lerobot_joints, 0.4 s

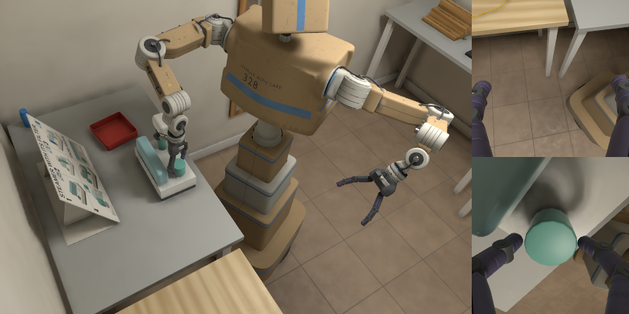R joints 97 17 -112 93 -69 5 -28, 395 -168 123, 0 0 -100, -97 -23 0, 60, tips 0 -38 146, 0 38 147. L joints 116 120 -93 126 -74 22 163, 270 451 269, 53 -42 -73, -54 -83 9, 126, tips 0 75 146, 0 -74 147. Torso joints 561. Base. Camera 1117 474 1320, -56 -31 -76, -56 83 7
{"right_j1.pos": 96.8, "right_j2.pos": 17.2, "right_j3.pos": -111.9, "right_j4.pos": 92.9, "right_j5.pos": -69.4, "right_j6.pos": 5.1, "right_j7.pos": -28.1, "right_grip.pos": 47, "right_thumb_x.pos": 0.0, "right_thumb_y.pos": -38.4, "right_thumb_z.pos": 146.4, "right_index_x.pos": 0.0, "right_index_y.pos": 37.9, "right_index_z.pos": 146.9, "left_j1.pos": 116.4, "left_j2.pos": 120.1, "left_j3.pos": -93.2, "left_j4.pos": 126.4, "left_j5.pos": -74.4, "left_j6.pos": 21.9, "left_j7.pos": 163.4, "left_grip.pos": 100, "left_thumb_x.pos": 0.0, "left_thumb_y.pos": 74.6, "left_thumb_z.pos": 146.0, "left_index_x.pos": 0.0, "left_index_y.pos": -74.1, "left_index_z.pos": 146.5, "t1.pos": 561.1, "forward.pos": 0.0, "left.pos": 0.0, "turn_left.pos": 0.0}

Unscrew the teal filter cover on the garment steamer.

{"right_j1.pos": 97.0, "right_j2.pos": 17.2, "right_j3.pos": -111.9, "right_j4.pos": 93.2, "right_j5.pos": -69.5, "right_j6.pos": 5.2, "right_j7.pos": -28.5, "right_grip.pos": 30, "right_thumb_x.pos": 0.0, "right_thumb_y.pos": -28.3, "right_thumb_z.pos": 145.5, "right_index_x.pos": 0.0, "right_index_y.pos": 24.4, "right_index_z.pos": 145.0, "left_j1.pos": 116.4, "left_j2.pos": 120.1, "left_j3.pos": -93.2, "left_j4.pos": 126.4, "left_j5.pos": -74.4, "left_j6.pos": 21.9, "left_j7.pos": 163.4, "left_grip.pos": 100, "left_thumb_x.pos": 0.0, "left_thumb_y.pos": 74.6, "left_thumb_z.pos": 146.0, "left_index_x.pos": 0.0, "left_index_y.pos": -74.1, "left_index_z.pos": 146.5, "t1.pos": 561.2, "forward.pos": -0.1, "left.pos": 0.1, "turn_left.pos": 0.0}
